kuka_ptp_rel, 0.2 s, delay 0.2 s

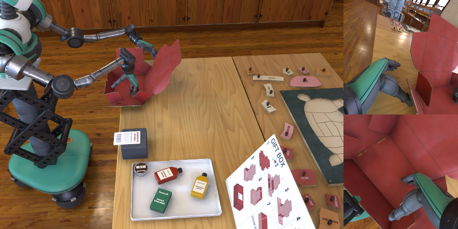R joints 65 17 -51 66 57 -99 21, 531 -87 855, -62 -6 -78, 74 28 -61, 96, tips 15 -12 123, 21 104 125, 4 109 125, -13 110 121, -28 105 102. L joints 44 16 0 57 67 -64 5, 666 192 857, -1 -84 -54, -100 -4 8, 96, tips 15 12 123, 21 -106 124, 4 -106 126, -13 -106 122, -28 -105 102. Torso joints 246. Base. Camera 715 -1466 1892, 4 75 -66, 100 -6 -1

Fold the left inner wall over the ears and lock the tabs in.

R: PTP_REL {A1 -4.40, A2 4.30, A3 1.04, A4 10.10, A5 -0.35, A6 0.62, A7 3.43}
R: SET_middle({middle_x 0.6, middle_y -3.1, middle_z 1.6})
R: SET_ring({ring_x 2.1, ring_y -4.4, ring_z 2.2})
L: PTP_REL {A1 0.25, A2 -0.05, A3 -0.01, A4 -0.57, A5 0.06, A6 0.07, A7 -0.28}
